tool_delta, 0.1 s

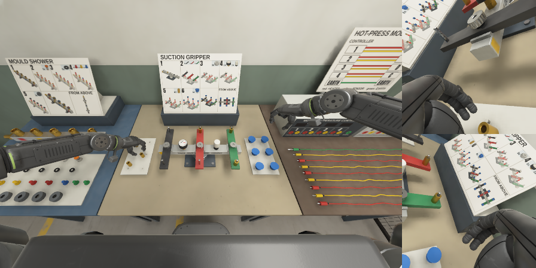R 327 422 380, 0 100 0, -64 0 76, 40, tips 13 13 105, 20 65 105, 5 66 105, -8 33 55, -18 32 50. L -309 583 342, 0 100 0, -71 0 -71, 28, tips 12 -19 105, 20 -60 105, 5 -59 105, -9 -34 55, -18 -33 50. Base. Head 0 52. Camera 646, 0 79 61, 100 0 0

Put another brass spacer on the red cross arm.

R500500500500500500501t500500500i500501500m500500500r500500499l500500500 L501499500500500500501t500500500m500500500r500500499l501500500 B500500500 E501499
